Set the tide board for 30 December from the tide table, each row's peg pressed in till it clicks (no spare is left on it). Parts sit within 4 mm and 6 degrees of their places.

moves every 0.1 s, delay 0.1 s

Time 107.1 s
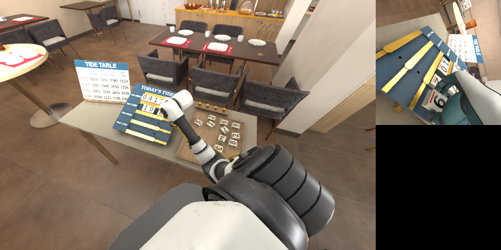C551 R476632380515590541406501533034t515522624i524571625m507571625r490543556l478542551e529625297 E460550

R501512503
R501509502
R500505500
R499503499
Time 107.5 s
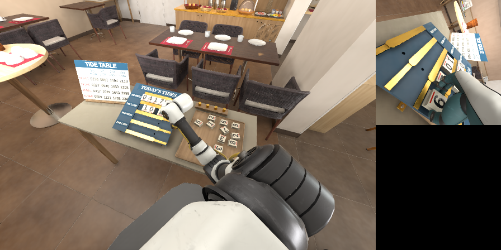C551 R476638382515590541406501533034t515522624i524571625m507571625r490543556l478542551e531625296 E460550

R498502498498500501500
R498501498496500502500
R498501500493500502500t504523494i499490498m499488496
R497502503491500503500
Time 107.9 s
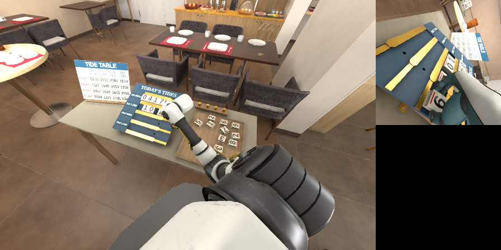C551 R476639382514591539406500533034t514521624i524571625m506571625r490543556l478542551e531625296 E460550

R493502504
R489502504497500501500
R484502505
R479501507
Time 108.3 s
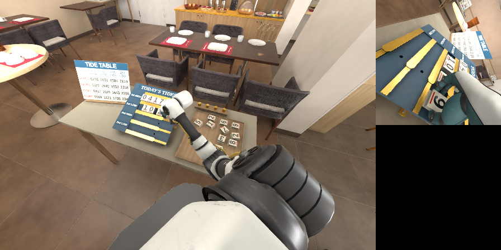C551 R473639384511594532406500533035t514521624i524571625m506570625r490543556l478542551e529623301 E460550

R475500508
R473500508501500500500
R478499506
R484499504
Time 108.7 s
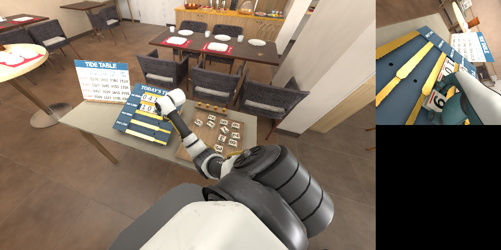C551 R465639387511594531406500533034t515521624i524571625m506570625r490543556l478542551e518621302 E460550

R491498501500500500500
hold
hold
hold
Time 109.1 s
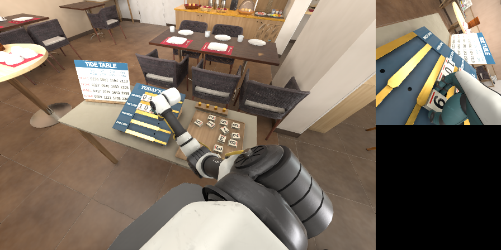C551 R461639388512594532406501533034t515521624i524571625m506570625r490543556l478542551e514620302 E460550

R500499498t501512498i499495499m500494499
R501499498t501500500i500499500m500499500
R502497498501499503500t500498500i500502500m500502500
R502496498503498506500t500496500i500504500m500504500
R503494497505496511500t501494500i500508500m500508500r500499502l500499501
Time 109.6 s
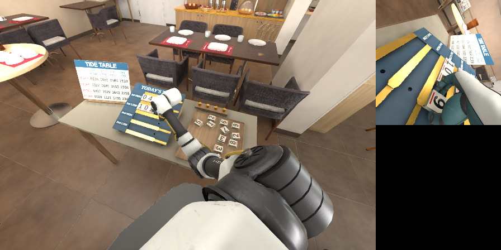C551 R461639388509594532405498532038t514519624i524572625m506572625r490543556l478542551e515620302 E460550

R503492496506495514500t501494500r500496503l501497503
R501492497505495514500t501497500i500504500r500499505l501498505
R497493498504496511500r500499504l500499504
R491495501503497507500t500501500r500500507l500500503
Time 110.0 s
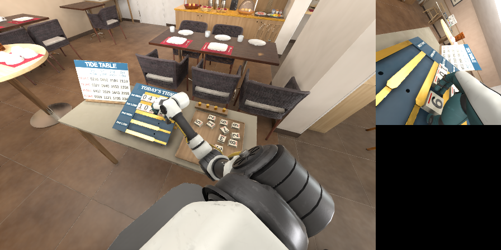C551 R461637388490592539406479526051t515513624i524579625m506579625r490541560l479539554e526623301 E460550

R487497503r500499505l500501503
R485498504501499502500r500500504
R486498504r500500502l500500502
R488498502500500502500
